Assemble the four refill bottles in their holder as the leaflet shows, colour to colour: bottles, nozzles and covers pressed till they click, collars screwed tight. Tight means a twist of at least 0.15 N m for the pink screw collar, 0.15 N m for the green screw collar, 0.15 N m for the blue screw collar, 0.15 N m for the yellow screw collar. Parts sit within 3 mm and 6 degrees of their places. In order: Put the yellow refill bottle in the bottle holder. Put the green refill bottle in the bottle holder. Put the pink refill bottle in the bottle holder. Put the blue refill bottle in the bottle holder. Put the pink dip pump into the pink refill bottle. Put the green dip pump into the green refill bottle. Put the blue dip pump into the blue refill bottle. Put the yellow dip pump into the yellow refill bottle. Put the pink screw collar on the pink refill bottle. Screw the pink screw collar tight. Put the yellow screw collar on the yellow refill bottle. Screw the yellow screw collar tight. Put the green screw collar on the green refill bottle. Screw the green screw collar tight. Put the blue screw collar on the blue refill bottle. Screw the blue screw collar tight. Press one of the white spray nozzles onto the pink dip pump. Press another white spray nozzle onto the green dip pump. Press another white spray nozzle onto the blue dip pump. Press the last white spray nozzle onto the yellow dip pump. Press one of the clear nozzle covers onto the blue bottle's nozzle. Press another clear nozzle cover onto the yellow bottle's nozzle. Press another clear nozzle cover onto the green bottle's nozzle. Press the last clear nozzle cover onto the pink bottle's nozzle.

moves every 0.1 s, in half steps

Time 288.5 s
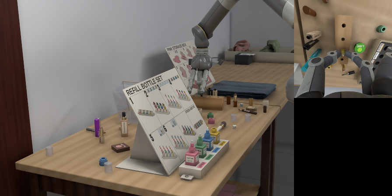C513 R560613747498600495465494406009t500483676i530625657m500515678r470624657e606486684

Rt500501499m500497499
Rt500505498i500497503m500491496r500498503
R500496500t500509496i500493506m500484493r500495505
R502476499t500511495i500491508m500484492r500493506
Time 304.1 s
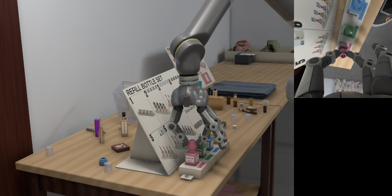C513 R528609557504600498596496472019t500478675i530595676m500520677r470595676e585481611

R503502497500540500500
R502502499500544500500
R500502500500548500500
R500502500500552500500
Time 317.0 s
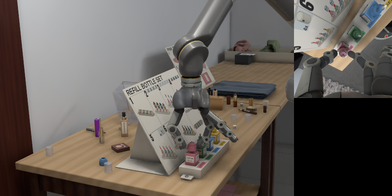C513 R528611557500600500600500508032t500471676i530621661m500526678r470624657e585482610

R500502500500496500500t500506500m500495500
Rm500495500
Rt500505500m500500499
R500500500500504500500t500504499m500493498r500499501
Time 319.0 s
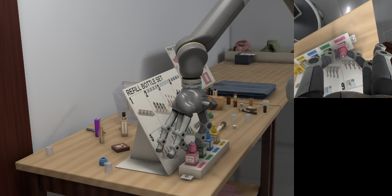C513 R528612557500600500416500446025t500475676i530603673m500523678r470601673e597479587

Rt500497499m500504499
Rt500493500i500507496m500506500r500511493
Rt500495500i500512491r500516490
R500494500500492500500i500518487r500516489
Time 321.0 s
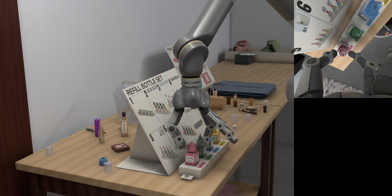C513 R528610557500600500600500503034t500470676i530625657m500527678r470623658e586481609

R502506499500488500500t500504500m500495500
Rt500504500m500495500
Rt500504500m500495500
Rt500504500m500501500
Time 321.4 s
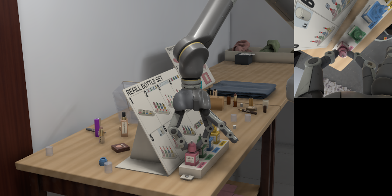C513 R528612556500600500599500512024t500475676i530625657m500522679r470624657e585482609

R500500503500508500500t500504499i500499501m500492497r500499501
R500500503500530500500t500511496i500494505m500480492r500494505
R500500500500556500500t500517493i500493506m500470487r500493506
R500500500500584500500t500517493i500492506r500492506
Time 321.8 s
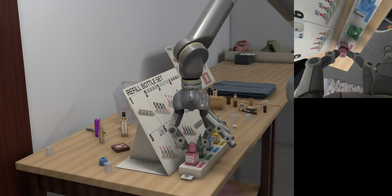C513 R528612557500600500598500481021t500477675i530619661m500520678r470619662e586481607

R500498500500604500500t500518493i500492506m500471487r500492506
R500498500501610502500i500492506r500492506
R500500500501610502500i500492505r500492505
R500500500500610500500i500492505r500492505e521494465
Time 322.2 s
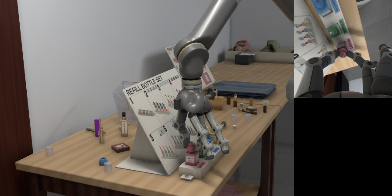C513 R528612557500600500550500413020t500477675i530609668m500520678r470609669e590480601

R500498500500610500500i500492505r500492505
R500498500500608500500i500492505r500492505
R501500502500608500500i500492504r500492504
R501498502500608500500i500492504r500493504
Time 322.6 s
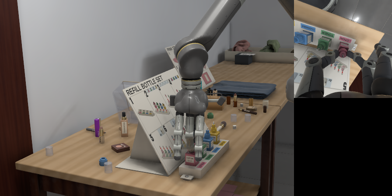C513 R528612557500600500468500405020t500477675i530600674m500521678r470599674e594479594

R500498500500606500500t500511496i500498501m500482493r500498501
R500500500500600500500t500502499i500504498m500497499r500503498e519502464
R500498500500580500500t500499500m500501500r500505497
R500498500501540502500t500498500m500502500r500504498
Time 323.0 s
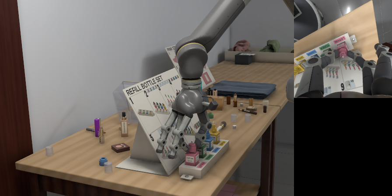C513 R528612557500600500416500446024t500475676i530601673m500522678r470601673e598480587

Rt500497500m500503500
R501500502t500494500i500505497m500506500r500505498
Rt500494500i500513492m500506500r500513492
Rt500496500i500517489r500515490
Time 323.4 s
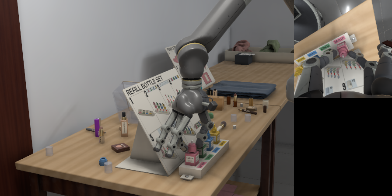C513 R528612557499600500415500447035t500469676i530610668m500528678r470611668e598479586

R500488500500486500500i500515489r500513491
R500472500500464500500i500510492r500510492
R500472500500438500500i500506495r500506495
R500488503502414499500
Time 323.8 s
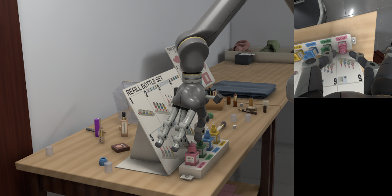C513 R528607557499600500440500420038t500468676i530624658m500529678r470623659e598477590

R498498501502402499500r500502498
R500500500500400500500
R501500502500398500500r500501499
R501500502500398500500r500503497e485502525
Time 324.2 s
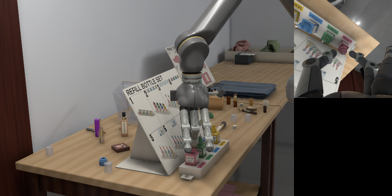C513 R528607557500600500515500401038t500468676i530624657m500529678r470622659e594477597

R499500498500400500500
R502500499500398500500
R501500502500398500500
R498500501502400499500
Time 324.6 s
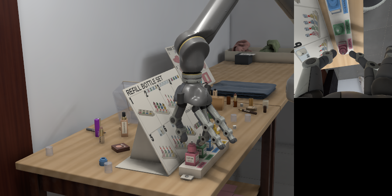C513 R528607557500600500581500442038t500468676i530624657m500529678r470622659e591478604

R500506500502400499500e482510522
R500518500500400500500m500499500r500502498
R500522500500418500500t500504500m500495500
R500518500499448498500
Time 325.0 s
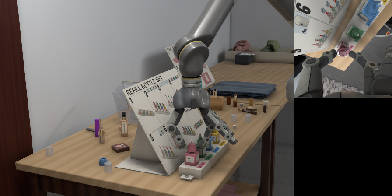C513 R528611557500600500600500505034t500470676i530624657m500527678r470622660e586481608

R500510500499474498500t500504500m500495500
R500504500t500504500m500495500
Rt500504500m500495500
Rt500504500m500499500
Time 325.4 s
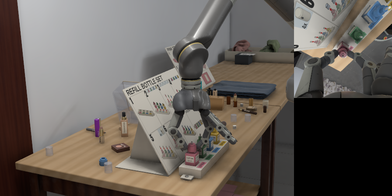C513 R528612557501600500599499512025t500474676i530624657m500523678r470621660e585482609

Rt500504501m500501500
R500500500500514500500t500501500m500497499
R501500502500536500500t500507497i500496503m500485495r500501499
R501500502501566502500t500513494i500493506m500474490r500497502
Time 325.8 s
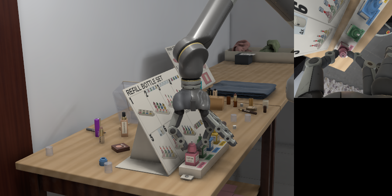C513 R528612557500600500600500492022t500476676i530622659m500521678r470620661e585482608

R500500500501592502500t500518493i500492506m500470487r500494505e520490468
R500500500500606500500t500517493i500492506r500493505
R500498500500610500500t500518493i500492506r500495504
R498498501500610500500i500492505r500495503
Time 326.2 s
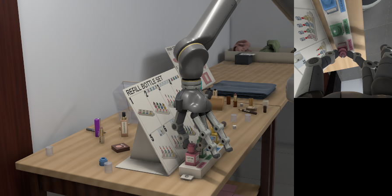C513 R528612557500600500562500422021t500477675i530612667m500520678r470612668e589480602

R498500501500608500500i500492505r500494504
R500500500500608500500i500492505e522494464
R500498500501610502500i500492505r500494503
R500498500501610502500i500492505r500496502
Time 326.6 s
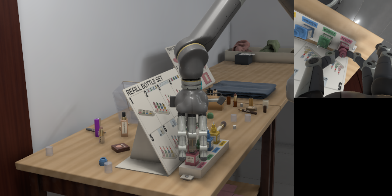C513 R528612557500600500482500402020t500477675i530602673m500520678r470604672e594479594

R501500502500608500500t500517493i500493504m500473488r500497502
R501500502500604500500t500508497i500499500m500487495r500501500
R500498500500598500500t500499500i500505497m500499500r500502499
R500498500500568500500t500498500m500501500
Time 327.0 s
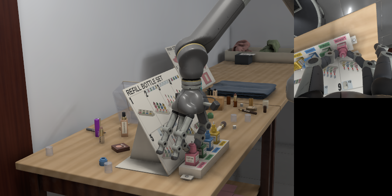C513 R528612557500600500423500437022t500476675i530600674m500521678r470604672e597480587

R501500502500528500500t500497500m500502500
Rt500497500m500503500
R500500500t500494500i500507496m500507500r500507496
Rt500496500i500514491m500507500r500512491
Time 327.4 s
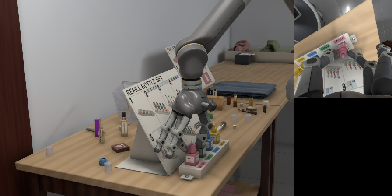C513 R528612557500600500415500447033t500471676i530607670m500527678r470609669e598480586

R500498500500496500500t500497500i500516489m500504500r500511492
R501484502500480500500i500512490r500511492
R501470502500458500500i500508494r500509493
R501474502500430500500i500505496r500506495e501488520
